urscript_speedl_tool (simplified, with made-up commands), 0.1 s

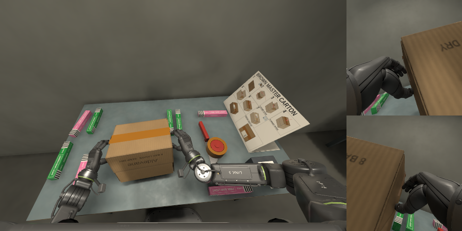R -3 538 305, -60 57 56, -3 -72 69, 40, tips 11 13 104, 16 66 105, 4 65 105, -10 66 102, -23 68 91. L -275 537 257, 37 57 73, 20 72 -66, 40, tips 11 -13 104, 17 -65 105, 3 -66 105, -10 -67 102, -23 -68 92. Base. Head 0 50. Camera 706, 0 77 64, 100 0 0

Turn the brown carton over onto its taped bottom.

right: speedl(in_tool([0.011, 0.019, -0.014, 0.52, -0.07, 0.34]), a=5)
right: rq_move(128)
right: set_thumb([0.000, 0.000, 0.000])
right: set_index([0.000, 0.000, 0.000])
right: set_middle([0.000, 0.000, 0.000])
right: set_ring([0.000, 0.000, 0.000])
right: set_little([0.000, 0.000, 0.000])
left: speedl(in_tool([0.003, -0.030, -0.005, -0.61, -0.01, -0.23]), a=5)
left: rq_move(128)
left: set_thumb([0.000, 0.000, 0.000])
left: set_index([0.003, -0.001, 0.009])
left: set_middle([0.000, 0.000, 0.000])
left: set_ring([0.000, 0.000, 0.000])
left: set_little([0.000, 0.000, 0.000])
set_base([0.000, 0.000, 0.00])
set_head([0.00, 0.00])
